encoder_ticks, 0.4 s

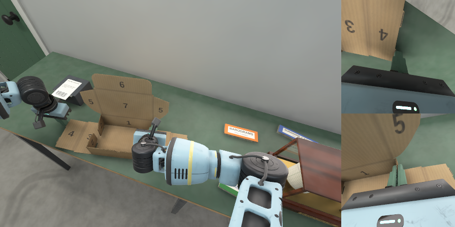R joints 70 40 -95 118 1 -81 -84, 488 -164 919, 82 -6 -57, -8 -100 -1, 2. L joints 88 38 -96 87 77 -74 47, 511 222 890, 6 1 -100, 10 100 2, 0. Torso joints 505. Base. Camera 138 -201 1500, 59 -4 -80, 2 -100 6
2847,2505,967,3392,2062,1123,1098,2,3046,2475,951,3037,2923,1211,2578,0,505,0,0,2048

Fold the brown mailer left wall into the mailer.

2842,2502,962,3386,2043,1127,1104,0,3047,2562,964,3249,2720,1300,2756,0,505,0,0,2048
